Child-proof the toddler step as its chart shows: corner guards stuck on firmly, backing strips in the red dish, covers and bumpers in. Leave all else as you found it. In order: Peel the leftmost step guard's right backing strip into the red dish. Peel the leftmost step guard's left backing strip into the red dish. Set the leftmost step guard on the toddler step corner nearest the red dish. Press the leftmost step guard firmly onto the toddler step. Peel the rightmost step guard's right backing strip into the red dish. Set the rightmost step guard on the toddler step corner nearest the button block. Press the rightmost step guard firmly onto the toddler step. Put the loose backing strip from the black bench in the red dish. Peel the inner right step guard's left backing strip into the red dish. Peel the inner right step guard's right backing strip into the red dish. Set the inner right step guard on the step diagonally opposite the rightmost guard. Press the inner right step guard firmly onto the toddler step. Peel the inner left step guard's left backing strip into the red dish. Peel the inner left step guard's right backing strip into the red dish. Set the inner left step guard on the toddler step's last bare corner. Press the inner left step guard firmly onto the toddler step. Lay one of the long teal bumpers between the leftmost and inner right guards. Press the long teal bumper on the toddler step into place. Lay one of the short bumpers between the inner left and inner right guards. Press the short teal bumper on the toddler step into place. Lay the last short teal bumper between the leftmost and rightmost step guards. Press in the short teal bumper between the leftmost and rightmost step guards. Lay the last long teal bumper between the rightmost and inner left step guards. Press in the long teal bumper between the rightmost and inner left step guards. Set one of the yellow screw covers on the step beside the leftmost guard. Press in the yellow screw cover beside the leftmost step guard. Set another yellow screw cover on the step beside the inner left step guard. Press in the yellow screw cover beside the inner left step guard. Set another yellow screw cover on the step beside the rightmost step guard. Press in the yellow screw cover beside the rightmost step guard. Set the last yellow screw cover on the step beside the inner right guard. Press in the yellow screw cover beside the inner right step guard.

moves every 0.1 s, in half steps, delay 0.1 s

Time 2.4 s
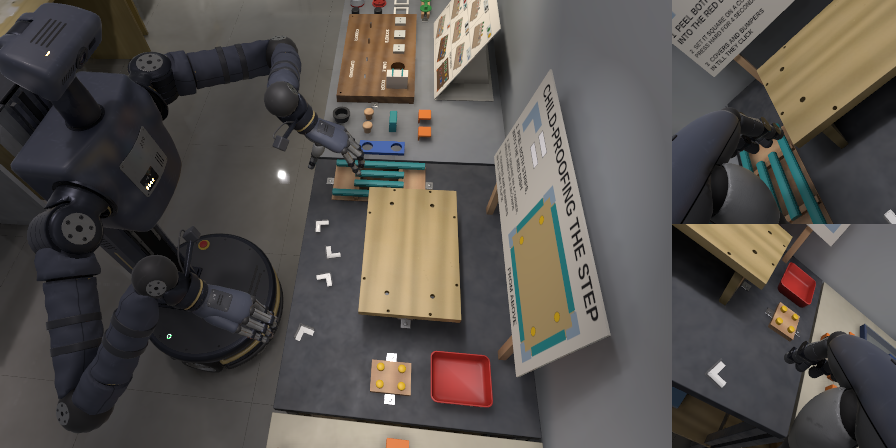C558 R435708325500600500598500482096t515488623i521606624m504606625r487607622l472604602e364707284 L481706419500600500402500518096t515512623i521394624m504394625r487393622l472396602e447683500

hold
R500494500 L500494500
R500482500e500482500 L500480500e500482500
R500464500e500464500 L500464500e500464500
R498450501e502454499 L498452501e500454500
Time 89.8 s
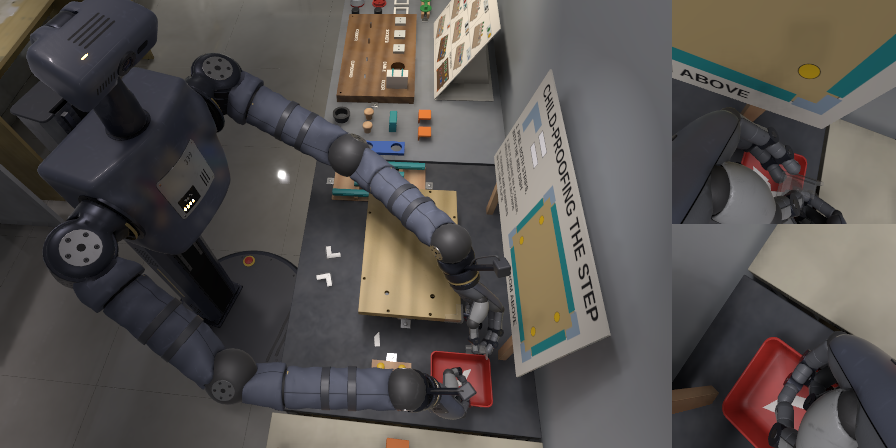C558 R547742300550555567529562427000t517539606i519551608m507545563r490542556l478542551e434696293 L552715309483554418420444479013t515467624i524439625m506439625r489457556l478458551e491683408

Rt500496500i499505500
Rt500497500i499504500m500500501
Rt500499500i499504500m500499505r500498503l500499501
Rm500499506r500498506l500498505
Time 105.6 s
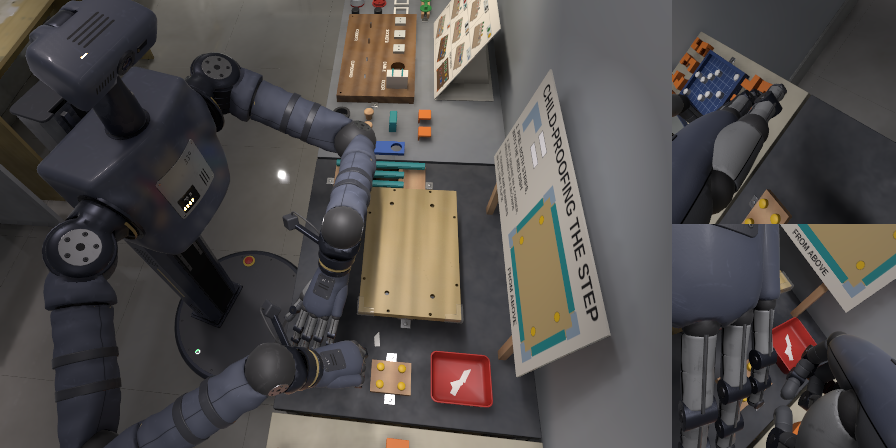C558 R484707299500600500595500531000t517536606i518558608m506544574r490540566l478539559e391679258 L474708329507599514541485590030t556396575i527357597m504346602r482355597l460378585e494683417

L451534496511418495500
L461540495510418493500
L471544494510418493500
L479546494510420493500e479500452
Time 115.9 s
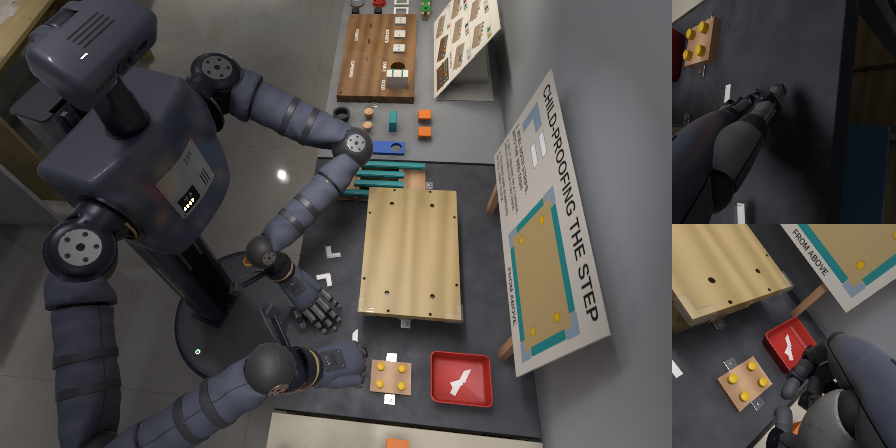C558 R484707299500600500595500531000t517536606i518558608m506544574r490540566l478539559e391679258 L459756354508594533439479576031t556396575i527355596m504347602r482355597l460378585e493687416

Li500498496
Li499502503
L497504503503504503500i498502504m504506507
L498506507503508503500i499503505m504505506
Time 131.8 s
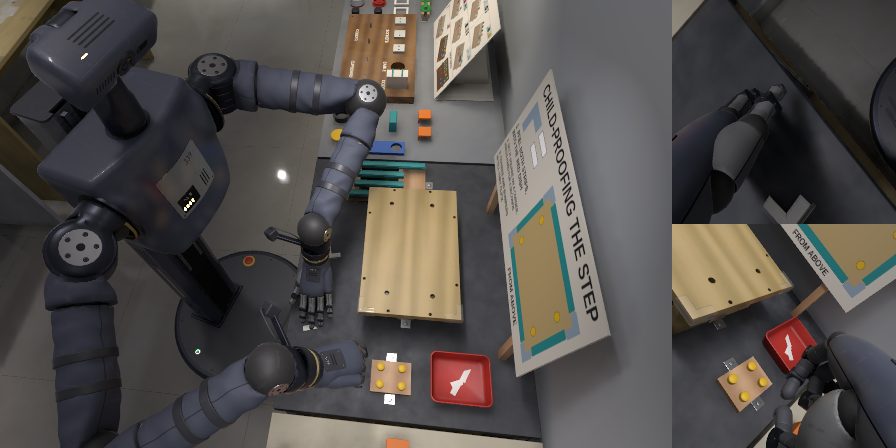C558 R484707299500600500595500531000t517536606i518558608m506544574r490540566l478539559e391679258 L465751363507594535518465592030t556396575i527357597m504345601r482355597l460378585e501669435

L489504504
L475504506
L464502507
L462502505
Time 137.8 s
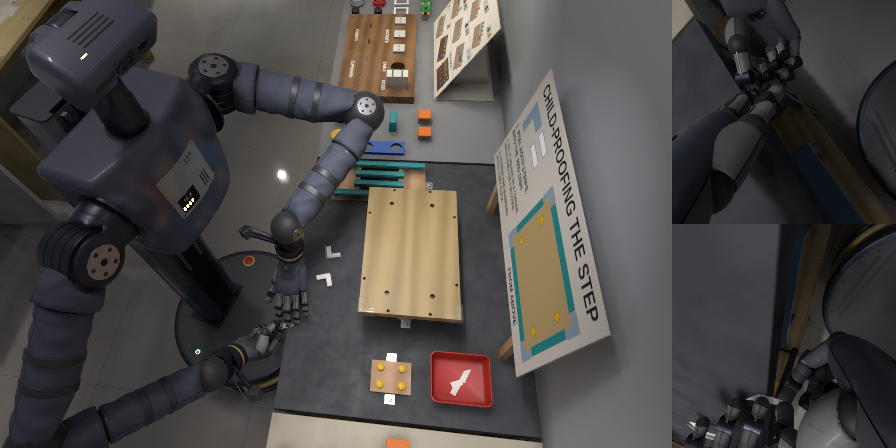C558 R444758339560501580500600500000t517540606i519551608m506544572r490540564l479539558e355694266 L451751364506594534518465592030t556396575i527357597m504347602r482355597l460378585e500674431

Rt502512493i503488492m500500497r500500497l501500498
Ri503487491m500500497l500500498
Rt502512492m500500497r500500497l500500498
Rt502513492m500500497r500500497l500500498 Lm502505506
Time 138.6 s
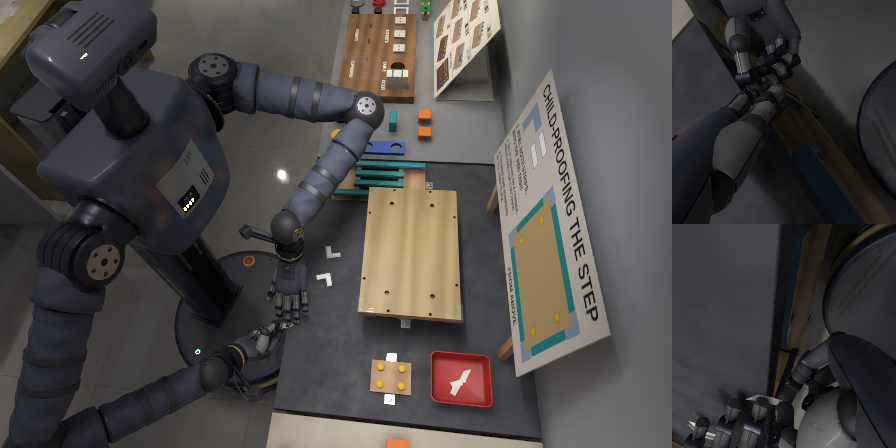C558 R444758339560500580500600500000t517540606i519551608m506544565r490540558l479540552e355694266 L451751364507594534518465592030t556396575i527357597m505347602r482355597l460378585e500674431

Rm500501498r499501499l500501499 L516500497506520500500m501504505
Ri503485489 L525498492504530499500
Rt502515490r500502499 L525496486504534499500m501504504
Ri503484488 L520490490504526501500
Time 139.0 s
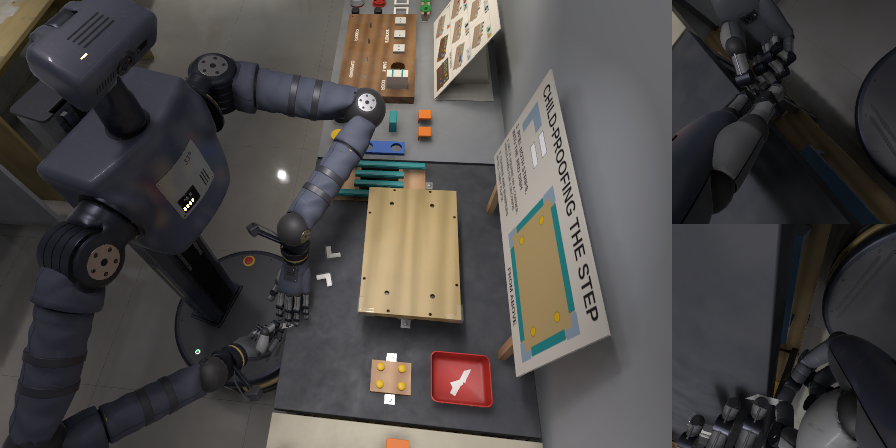C558 R444758339560500580500600500000t518540606i519551608m506545563r490541556l478541551e355694266 L455751363512594533532465588029t556396575i527357597m505348605r482355597l460378585e500671430

L511480501504514501500m501503502
L508466512502500499500
R501500502 L510450518502488499500m499496496e506464519
R497494503 L515438523502480499500m499495495e507456529
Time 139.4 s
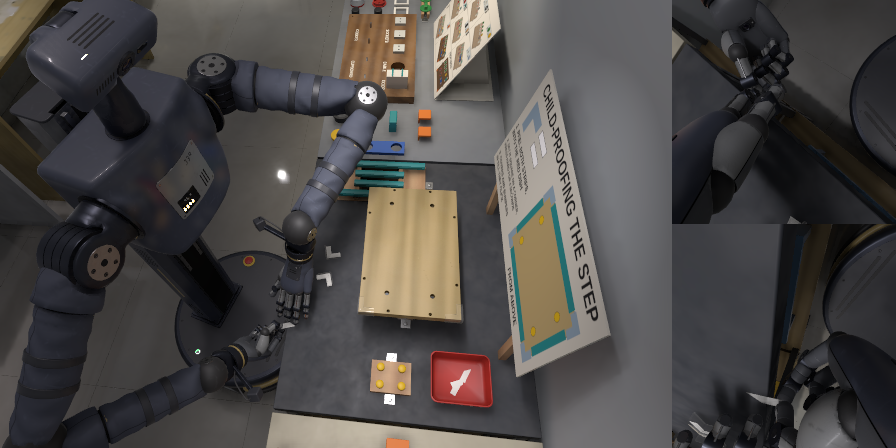C558 R444758339560500580500600500000t518540606i519551608m506545563r490543556l478542551e355694266 L457745364514593533538464585027t556396575i527357597m506352607r482355597l460378585e501667431

R492486502 L518428524500476500500e506452540
R489472497 L518430524500474500500
R491454492 L515438521502478499500
R494444487 L509458516502486499500
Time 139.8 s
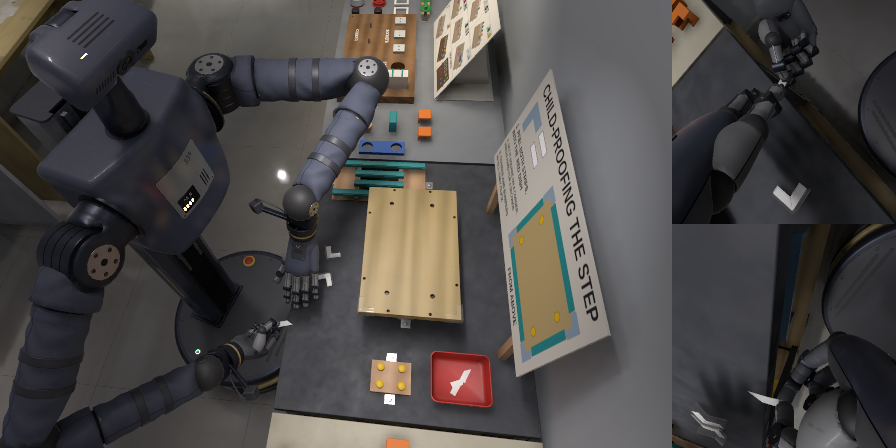C558 R443753339560501580500600500000t518540606i519551608m506545563r490543556l478542551e354691265 L461731368508593535522464591030t556396575i527357597m505347602r482355597l460378585e503657439

R497442484
R496456489 L501496502500498500500
R499478496
R500494500
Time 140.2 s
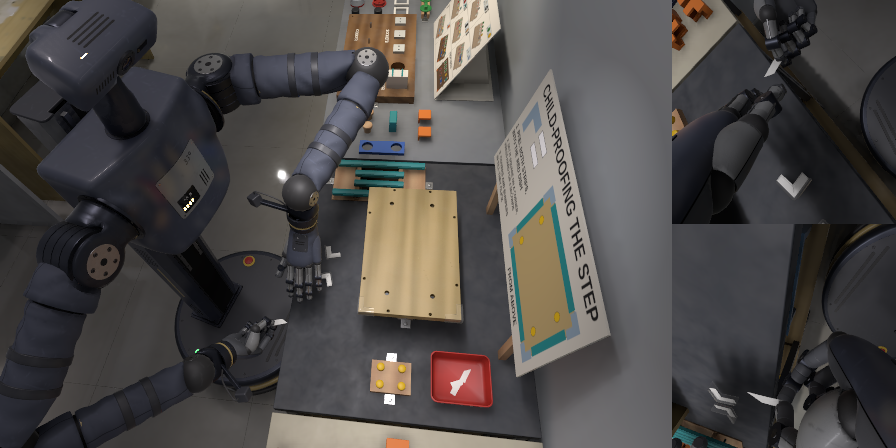C558 R442743336560501580500600499000t518540606i519551608m506545563r490543556l478542551e352682261 L461727370507593536518464591030t556396575i527357597m505347602r482355597l460378585e503654442

hold
hold
Lt503502501i500501502
Lt518519511i499509511m500506506r500509508l500501502
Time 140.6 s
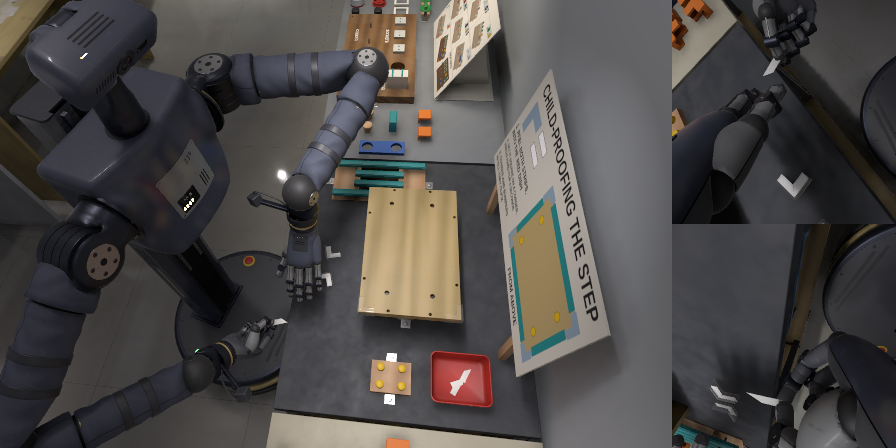C558 R442743336560500580500600500000t518540606i519551608m506545563r490543556l478542551e352681261 L461727370507593536518464591030t556397575i527357597m505347602r482355597l460378585e503654442

Lt521547530i498519519m501521516r502548523l502518514
Lt500576544i498528522m501533520r506591505l511561515
Lt457591540i498527517m501539516r507591466l518580485
Lt441574522i499520510r505556447l514561462
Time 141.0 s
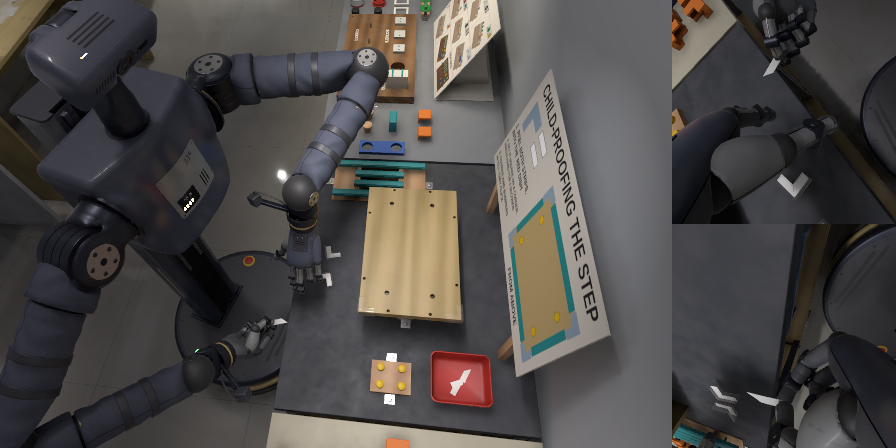C558 R442743336560500580500600500000t518540606i519551608m506545563r490543556l478542551e352682261 L461727370507593536518464591061t573452611i525379617m506373621r487426616l467418604e503654442

Lt457544505l511524460
Lt482520497l505502481
Lt492507498
R513498496494496494500 L503502497500490500500t494491500i500506500m500509500r500500499l501500498
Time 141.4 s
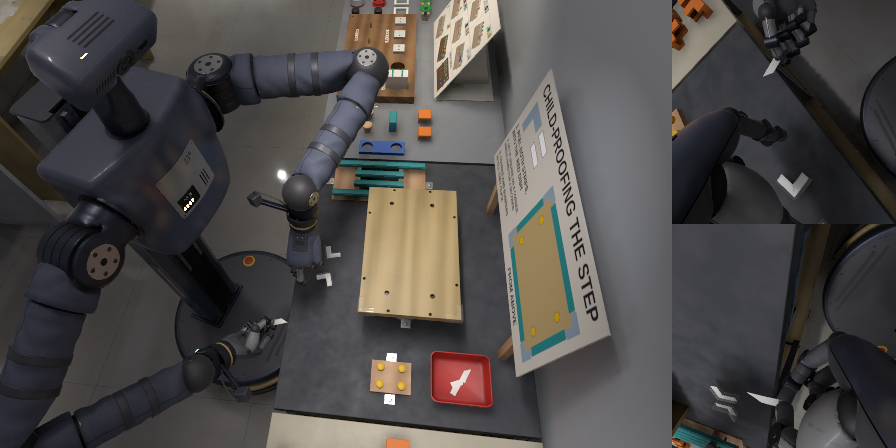C558 R442743336560500580500600500000t518540606i519551608m506545563r490543556l478542551e352682261 L461727370507593536518464591096t521511624i523398626m506393625r490460567l478461561e503654442

R536496487482490482500 L508502491500476500500t495489501i500509500m500513500
R566494476466482471500 L514504485499456498500t498488501m500512500
R596492464450474461500 L519506481499436498500t499488500i500509499m501512500
R615490458440470456500 L524508482499422498500t500489500i500510500m501512500
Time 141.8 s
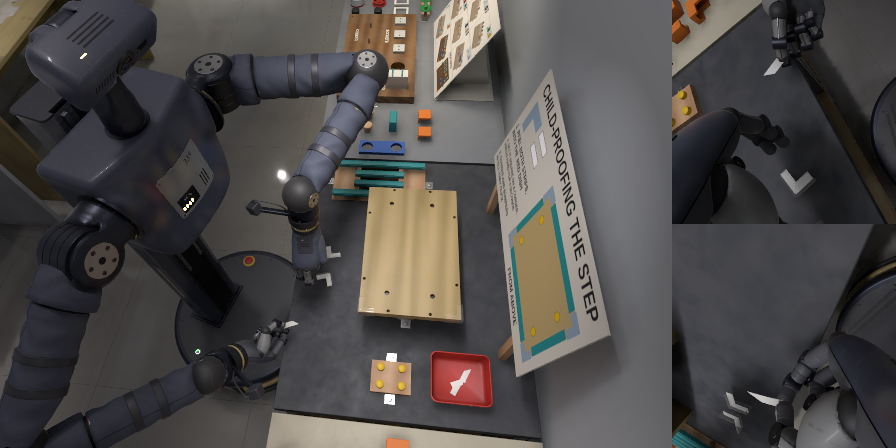C558 R451742333552506585516597483000t518540606i519551608m506545563r490543556l478542551e355685262 L463728368499593536496464593078t515500625i523408626m506406625r490460566l479461560e503655441

R623488458436466455500e579542505 L527508485499418496500t500489500i500511500m500512500e500508485
R627488457433464458500e592534505 L526508490499418496500t500489500i500512500m500512500e500506485
R629488456430464463500e601526509 L525508494499418496500t500490500i500511500m500512500e500512485
R629490458430462469500 L523508499499416496500t500491500i500512500m500512500e498520486
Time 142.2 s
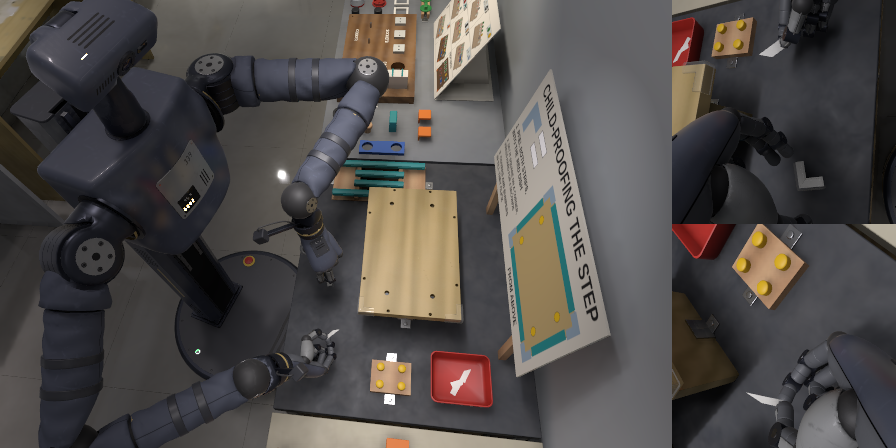C558 R477741324535534587553570452000t518540606i519551608m506545563r490543556l478542551e371694263 L468729365480594529444465575050t515486625i523422626m506421625r490460566l479461560e503657439

R632490459428460476500 L522510504499416496500t500491500i500506500m500505500e498522486
R633492461427460481500 L519512509499416496500t500492500i500506500m500505500e498522488
R633496463426458485500 L516512512499416496500t500496500m500504500e498522488
R633498463426456489500 L510510514499418496500t500497499i500503499m500503499e498520488
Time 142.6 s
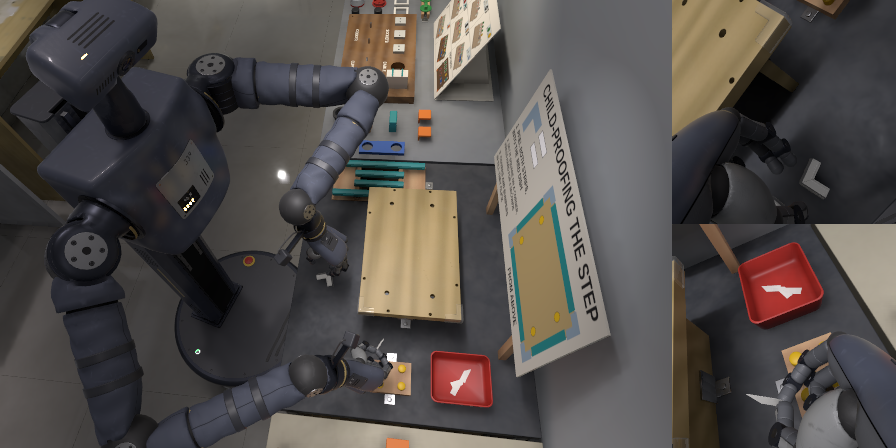C558 R505740315520571568578530445000t518540606i519551608m506545563r490543556l478542551e396695266 L472732365470594513410467528030t515476625i523431626m506430625r490460566l479461560e502662436

R633504463427456493500 L505514517499418496500t501487497i499508498m500507498r500500498l500500498
R627510465429458499500 L501516518499420496500t500499500i501500500m500501500r500500499l500500499
R616516470434460503500 L497516518499424498500i501498501r500500501
R601524475441464506500 L495518518499428498500i501496501m500497501r500500501l500500501e494532494
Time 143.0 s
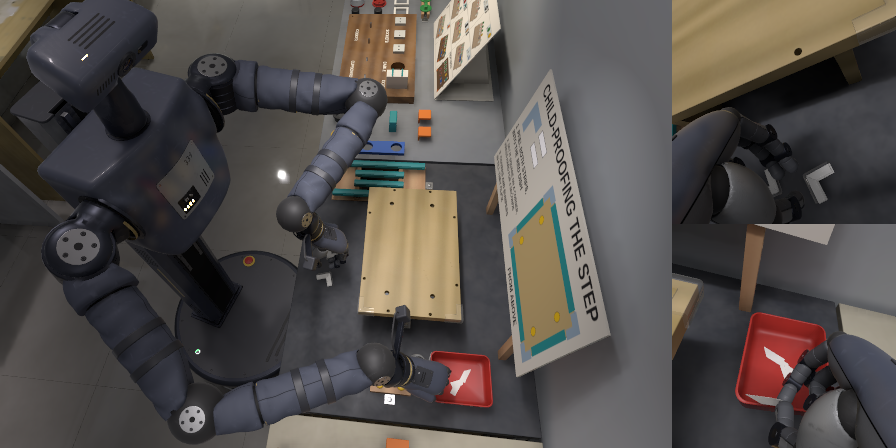C558 R532742305506596528594504465000t518540606i519551608m506545563r490543556l478542551e424688277 L473734368470595493409470473020t515469624i523435625m506435625r490460565l478461559e501668434

R578534480456474505500 L491524517499426496500e491536492
R550538487470484503500 L486530517499426496500
R523528493485492500500 L485536511499442498500e480572502
L487536506499460498500e465606515
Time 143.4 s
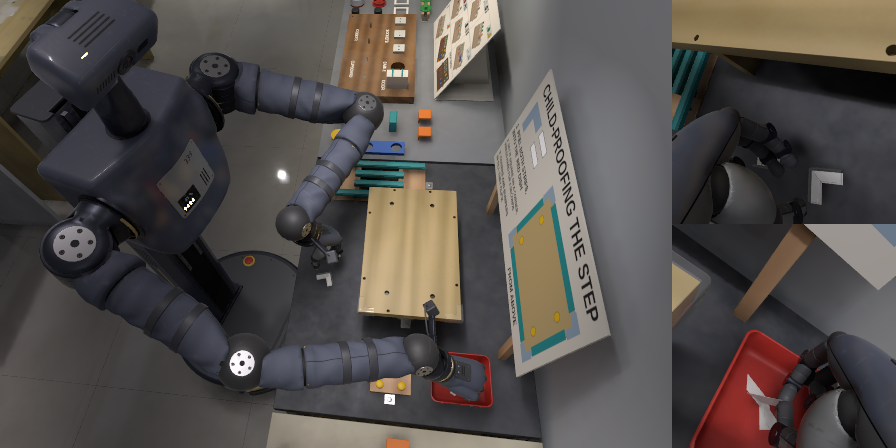C558 R546748301500600500598500482000t518540606i519551608m506545563r490543556l478542551e443683296 L471740371480596479434471431026t515473625i524433625m506432625r490460566l478461560e500676433

L493524504499480498500e467584516
R498502501500500500500
hold
L500500500500500500500
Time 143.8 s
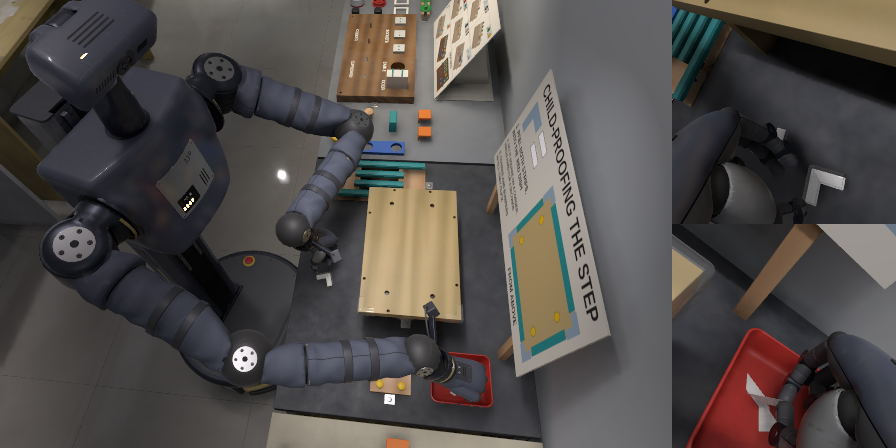C558 R546749300500600499599500483000t518540606i519551608m506545563r490543556l478542551e444684298 L470744372483596476443471423026t515474625i524433625m506432625r490460566l478461560e494691435

hold
hold
L507512496
L515534487502500499500
L517544486
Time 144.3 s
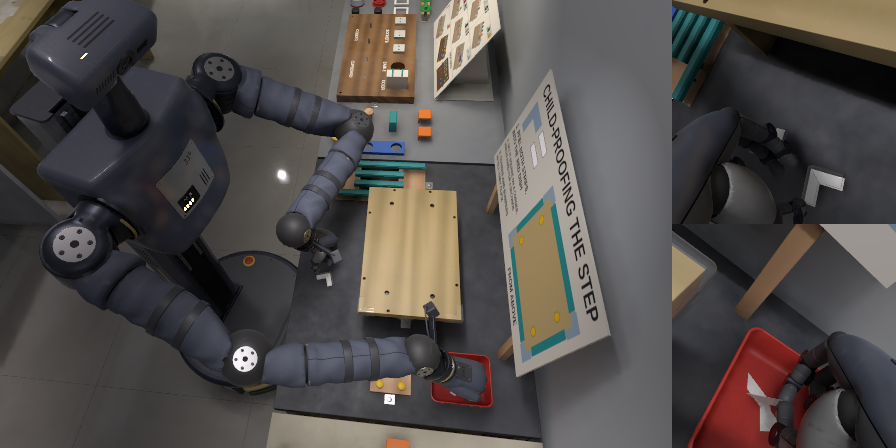C558 R546749301500600499599500483000t518540606i519551608m506545563r490543556l478542551e444684298 L471745371484596476443471423026t515474625i524433625m506432625r490460566l478461560e494691435

L510542491
R500500500 L503528497500500500500
hold
hold
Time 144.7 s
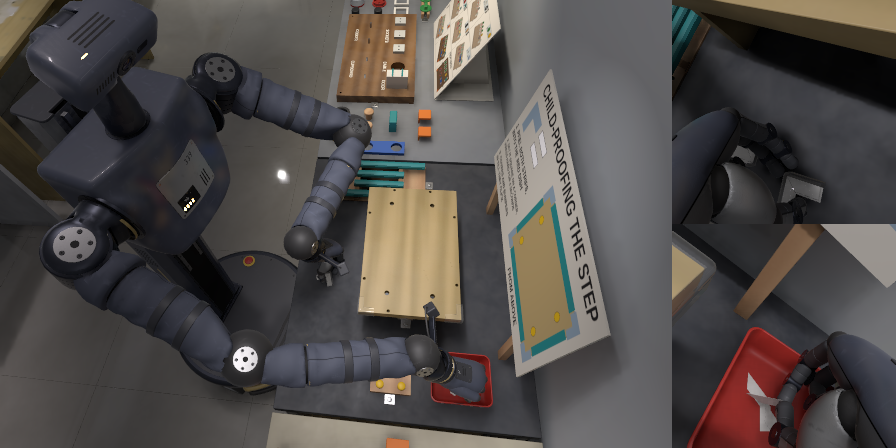C558 R546749300500600499598500483000t518540606i519551608m506545563r490543556l478542551e444684298 L473753369484596478443472422026t515474625i524434625m506432625r490460566l478461560e493694434

Lt500498500i500499500m500501500
Lt500493500i500508500m500509500
Li500509500m500511500
Li500504501m500505500
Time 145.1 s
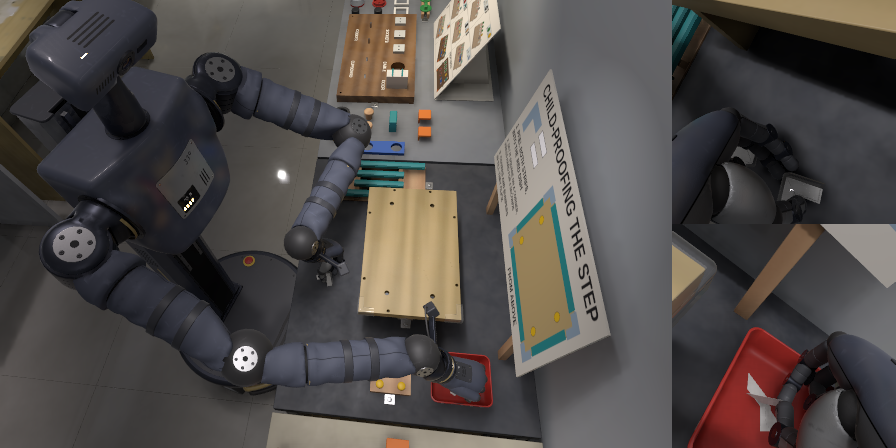C558 R546749301500600499598500483000t518540606i519551608m506545563r490543556l478542551e444684298 L473753369484596477443472422017t515470625i524439625m507438626r490460566l478461560e493694434

Lt501495499i499500500m500501499
Lt501486496i499502499m500503498r500500498l501500498
L500502500t502479493i499506497m499507496r500500497
Lt502479493i499508497m499509496l501499497
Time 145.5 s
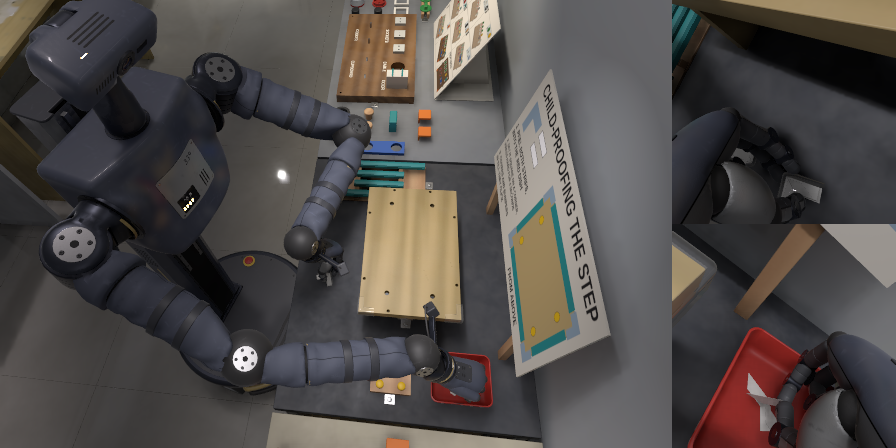C558 R546749301500600499598500483000t518540606i519551608m506545563r490543556l478542551e444684298 L473753369484596477443472422014t515468624i524439625m506438625r490460565l479461558e493694434

Lt502480493i498510497m499511496r500500497
Lm500510496r500500497l501500497
Lr500500497l500500498
Rt502514491i503485488 Lr500500497l500500498
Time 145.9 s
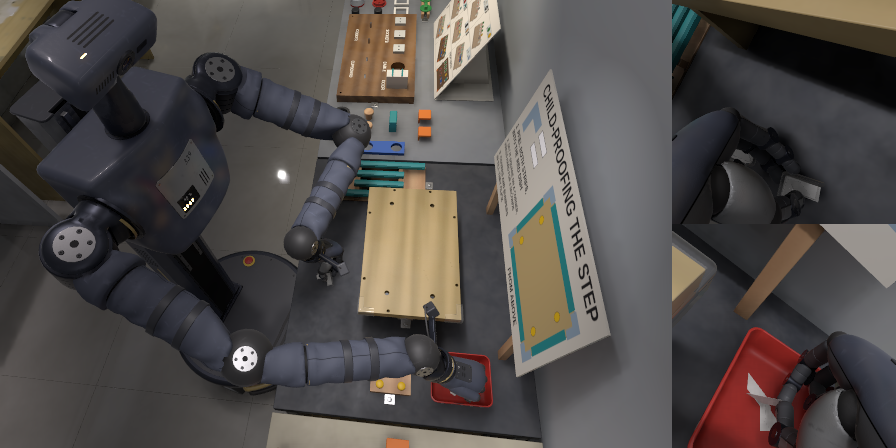C558 R546749301500600499598500483000t518540606i519551608m506545563r490543556l478542551e444684298 L473753369484596477443472422013t515467624i523440625m506439625r490460562l479460556e493694434

Rt501507496i501492495 Lr500499497l500500498
Rt500499500i500500501
Rt500498500i500502500 Lr500499498l500499498
Rt500497500i499503500
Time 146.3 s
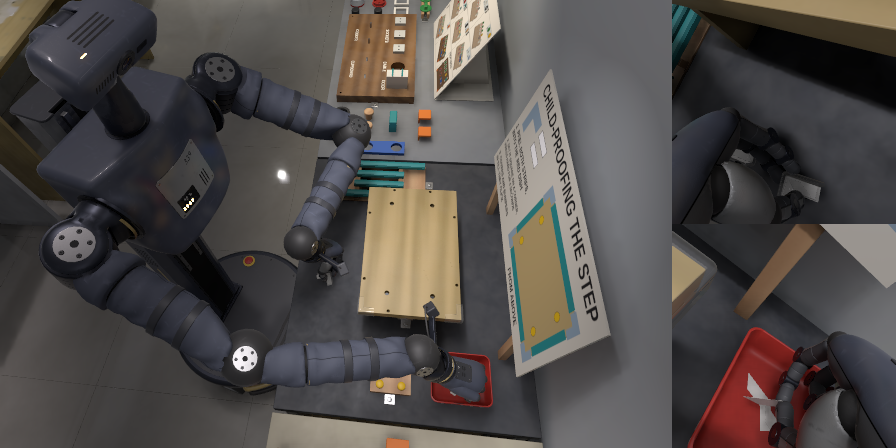C558 R546749301500600499598500483000t518540606i521551609m506545563r490543556l478542551e444684298 L473753369484596477443472422013t515467624i523440625m506439625r490459559l479460553e493694434

Rt500496500i499504500
Rt500495500i498507500m500499503r500499502l500499501 Lr500499498l500499499
Rt500497500m500499506r500499504l501497503
Rt500499500r500497505l501498505
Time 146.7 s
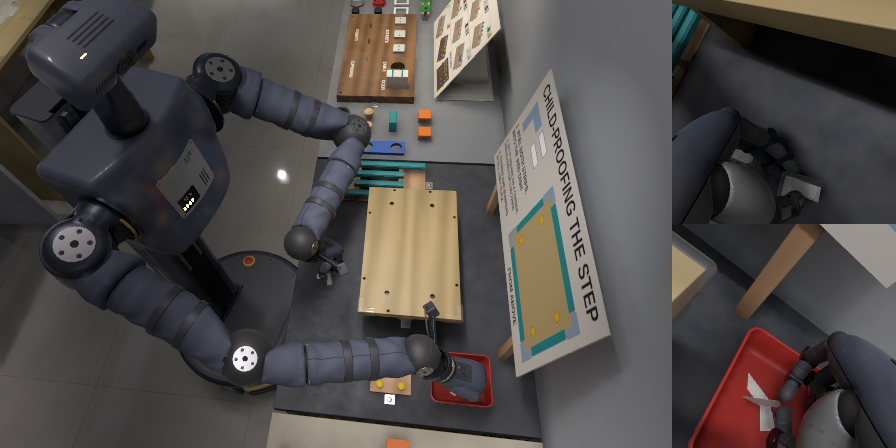C558 R546749301500600499598500483001t517535606i519557608m506544564r490542557l478541552e444684298 L473753369484596477443472422013t515467624i523440625m506439625r490459557l478459552e493694434

Rm500500506r500499506l500499503 Lt501481493r499498499
Rm500500502l500500502
Rm500500502r500500504l500500502
Rm500500502
